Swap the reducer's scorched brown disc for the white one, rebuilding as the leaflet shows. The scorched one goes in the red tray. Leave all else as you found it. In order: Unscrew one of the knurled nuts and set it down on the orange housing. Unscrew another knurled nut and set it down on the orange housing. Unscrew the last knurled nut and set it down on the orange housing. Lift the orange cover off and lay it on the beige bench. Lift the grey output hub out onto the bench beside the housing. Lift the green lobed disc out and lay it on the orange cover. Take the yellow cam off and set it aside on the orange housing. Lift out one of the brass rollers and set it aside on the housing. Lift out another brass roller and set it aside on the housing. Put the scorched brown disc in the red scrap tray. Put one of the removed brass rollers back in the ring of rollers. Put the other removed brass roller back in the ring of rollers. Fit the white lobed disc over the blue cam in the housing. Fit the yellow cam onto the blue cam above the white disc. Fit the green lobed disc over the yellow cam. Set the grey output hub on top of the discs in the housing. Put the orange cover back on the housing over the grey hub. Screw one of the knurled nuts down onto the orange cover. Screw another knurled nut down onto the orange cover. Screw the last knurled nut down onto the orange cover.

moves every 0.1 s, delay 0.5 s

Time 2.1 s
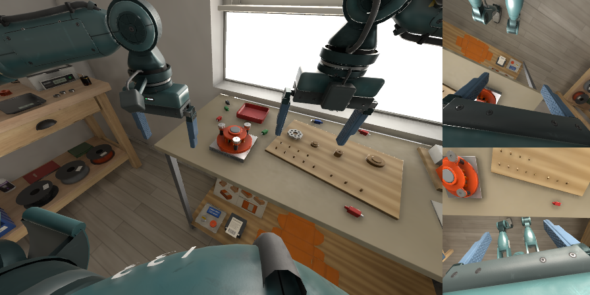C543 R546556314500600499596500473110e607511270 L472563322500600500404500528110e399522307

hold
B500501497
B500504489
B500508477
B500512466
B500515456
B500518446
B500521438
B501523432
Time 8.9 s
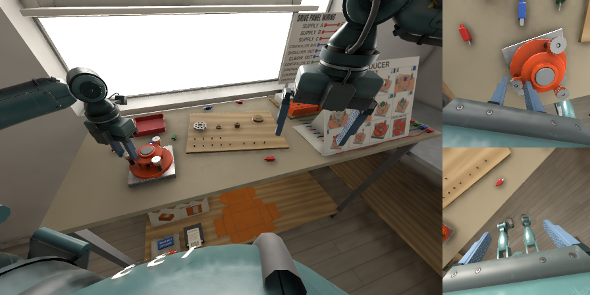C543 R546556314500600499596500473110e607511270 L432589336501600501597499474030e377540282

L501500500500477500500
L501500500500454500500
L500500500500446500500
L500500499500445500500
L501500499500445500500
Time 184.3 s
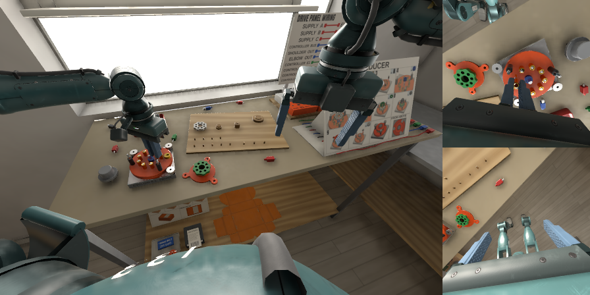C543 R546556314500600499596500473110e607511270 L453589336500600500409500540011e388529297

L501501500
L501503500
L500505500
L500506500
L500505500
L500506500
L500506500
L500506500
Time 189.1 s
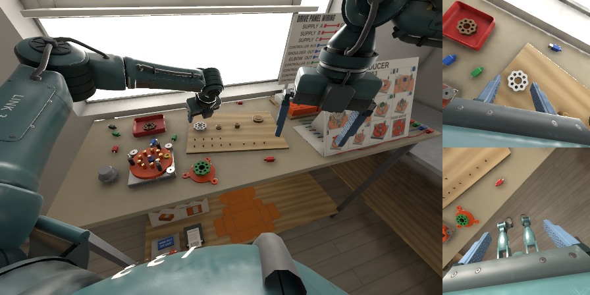C543 R546556314500600499596500473110e607511270 L481590387472582549586499550062e433526324

hold
L500505504500491500500e514502503
L501511508500481500500e527507505
L502513509500478500500
L501512508500480500500
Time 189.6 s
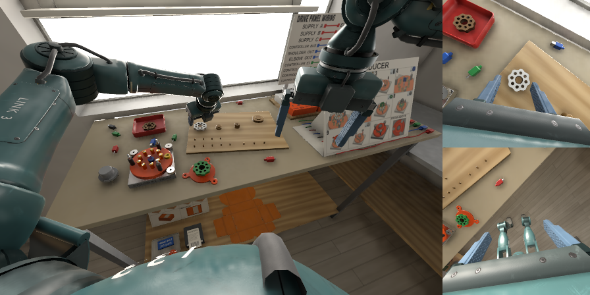C543 R546556314500600499596500473110e607511270 L481592387472583549586499550062e433527324

L501509504500489500500
L501506501500496500500
L500504500
L500504500
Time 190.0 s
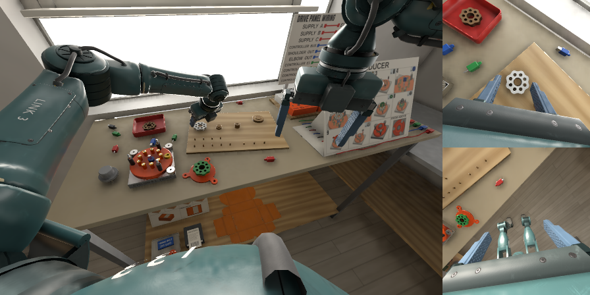C543 R546556314500600499596500473110e607511270 L481595389462583542573499568062e442529325

L500503500
L500501500500501500485
hold
L499500501500500500500
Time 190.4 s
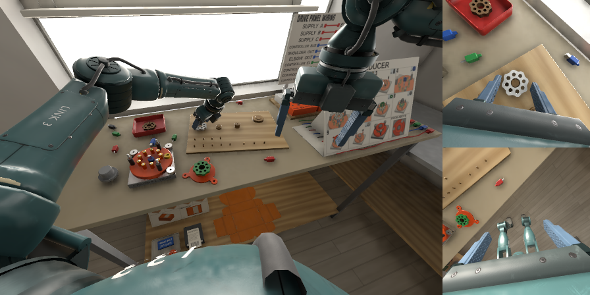C543 R546556314500600499596500473110e607511270 L482599390458583537565499576062e447533326

hold
hold
L500500500
L500500500500500500490
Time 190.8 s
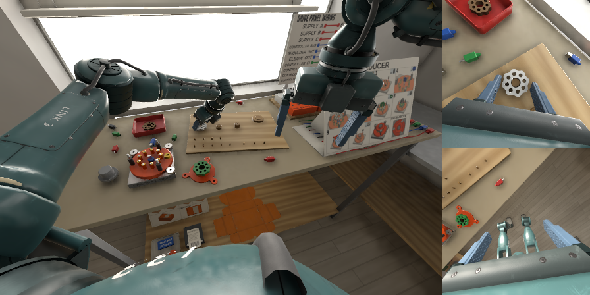C543 R546556314500600499596500473110e607511270 L482599390458583537566499575055e447533326

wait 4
L500497500
L500493500
L500491500
L500491500
L500484500
L500476500
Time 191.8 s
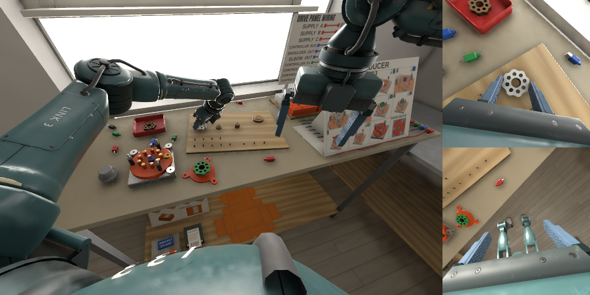C543 R546556314500600499596500473110e607511270 L482599391458583537566499575054e447533326

L501466500
L500458499500499500500e499478496
L496457495500497500500e496477495
L491461490500492500500e496479495
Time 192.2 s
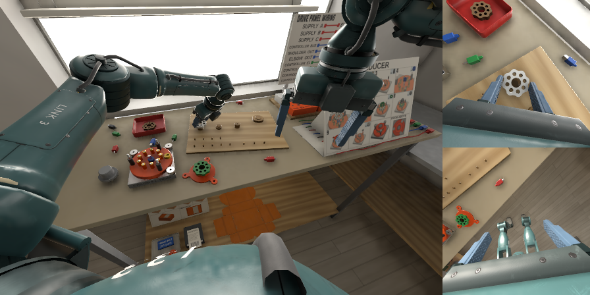C543 R546556314500600499596500473110e607511270 L482594391458583537566499575054e446531326

L487473486500475500500
L485485482500459501500
L485495478500452501500
L484498475500451501500
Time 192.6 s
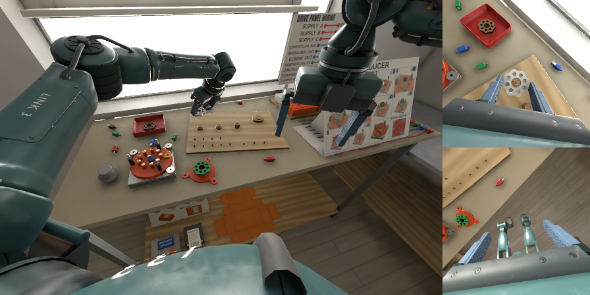C543 R546556314500600499596500473110e607511270 L481577390458583537565499576054e444522324

L483499473500451501500e511503499
L484500472500451501500e507491496
L485499473500451500500e503485496
L486499474500451500500e495485495
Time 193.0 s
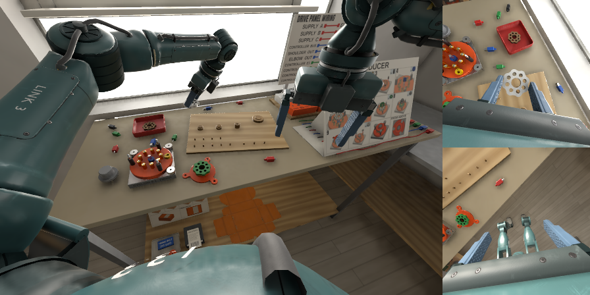C543 R546556314500600499596500473110e607511270 L475569382445583511518499598054e450521324

L487500475501451500500e480488497
L488501475500451500500e461495498
L490502476500451499500e444503497
L490501477500451499500e434505491
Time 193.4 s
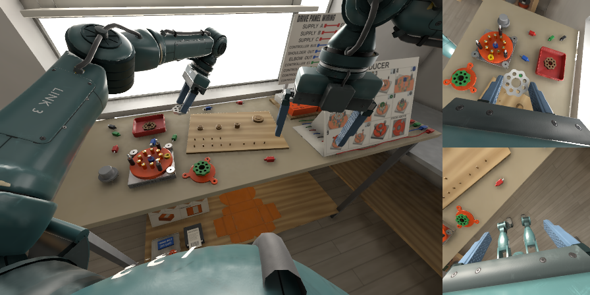C543 R546556314500600499596500473110e607511270 L468569370452583470447500585054e453519323

L490500479500451500500e432506484
L490500480500451500500e431505475
L490500481501451499500e430509468
L490500482501451499500e432514461
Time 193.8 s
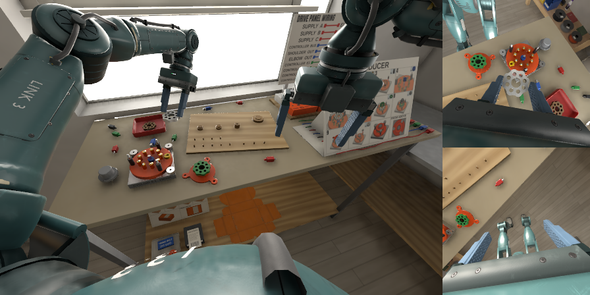C543 R546556314500600499596500473110e607511270 L462569360484583446404499527054e438516322

L489500484501451500500e437520455
L488500485501451500500e444522450
L488500487501451500500e452524447
L488502488500451499500e460529446
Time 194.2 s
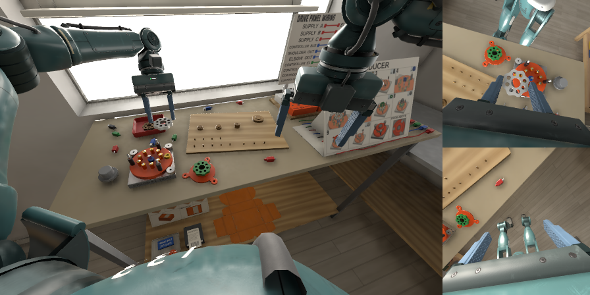C543 R546556314500600499596500473110e607511270 L458569351525583450411499455054e408519312

L489505491500452499500
L489508493500456500500
L491512493500471500500
L493515493500487500500
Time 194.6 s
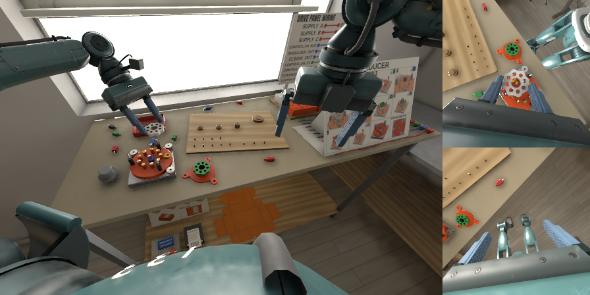C543 R546556314500600499596500473110e607511270 L452569345552583480465500406054e384528291

L495519495
L497522497
L499522498
L499522499
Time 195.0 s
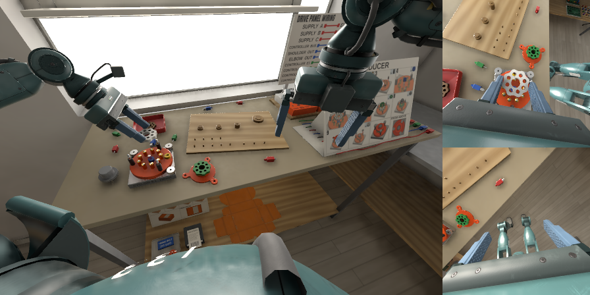C543 R546556314500600499596500473110e607511270 L447573341555582514524500403054e374541273

L499520500
L500517500
L500510500
hold
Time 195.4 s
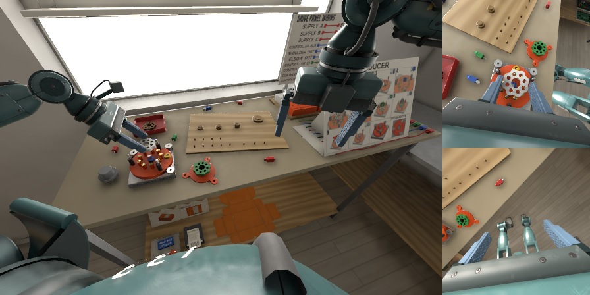C543 R546556314500600499596500473110e607511270 L446582340554583516527500404054e373544269

L500500500
hold
hold
L500501500
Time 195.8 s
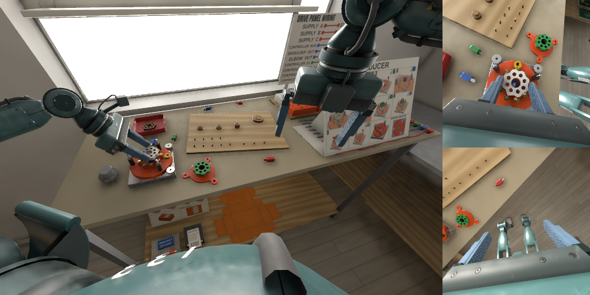C543 R546556314500600499596500473110e607511270 L445589340554583515527500404054e372544269

L499501501
L499502501
hold
L500502500
L500502500
L500503500
L500503500
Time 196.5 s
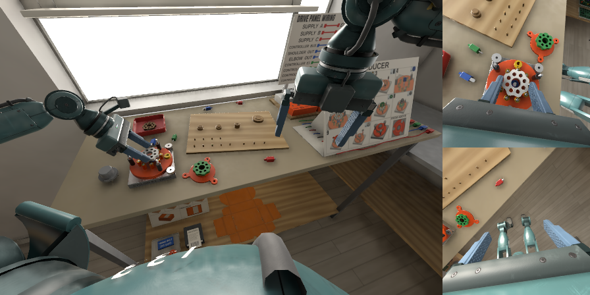C543 R546556314500600499596500473110e607511270 L445590340554583515527500404054e372544269

L500503500
L500504500
L500503500
L500503500
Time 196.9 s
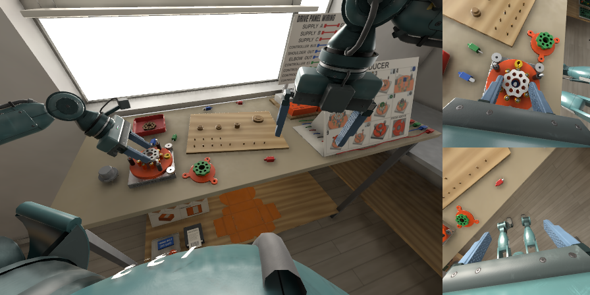C543 R546556314500600499596500473110e607511270 L445591340554583515527500404054e372544269

L500504500
L500505500
hold
L500500500
